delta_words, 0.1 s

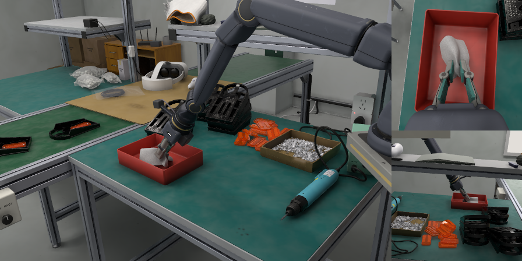R -124 476 998, -49 79 36, 60 0 80, 13. Camera 1275, -2 38 92, 100 5 0

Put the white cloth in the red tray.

R left 1 up 4 tipaway 0 open 31
